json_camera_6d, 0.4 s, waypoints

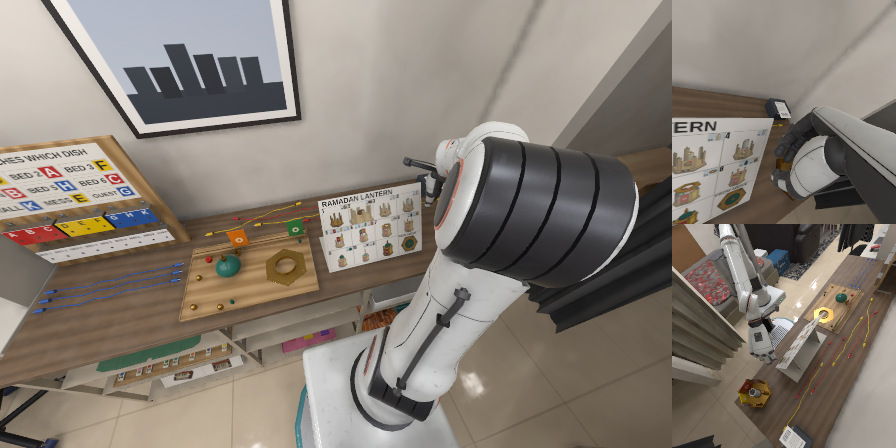R 342 -90 814, 3 65 76, 48 -68 56, 22, tips 21 45 176, 33 88 178, 9 88 178, -14 57 94, -30 56 84. Base. Head -15 48. Camera 1596, 0 -67 -74
{"arm": {"position": [0.342, -0.090, 0.814], "rotation": [-0.877, -0.348, 0.331, 0.480, -0.676, 0.560], "gripper": 0.022, "thumb": [0.021, 0.045, 0.176], "index": [0.033, 0.088, 0.178], "middle": [0.009, 0.088, 0.178], "ring": [-0.014, 0.057, 0.094], "little": [-0.030, 0.056, 0.084]}, "base": [0.000, 0.000, 0.000], "head": [-0.260, 0.837]}

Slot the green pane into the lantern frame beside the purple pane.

{"arm": {"position": [0.193, -0.132, 0.784], "rotation": [-0.948, -0.233, 0.218, 0.320, -0.706, 0.633], "gripper": 0.022, "thumb": [0.021, 0.045, 0.176], "index": [0.033, 0.088, 0.178], "middle": [0.009, 0.088, 0.178], "ring": [-0.014, 0.057, 0.094], "little": [-0.030, 0.056, 0.084]}, "base": [0.000, 0.000, 0.000], "head": [-0.261, 0.837]}
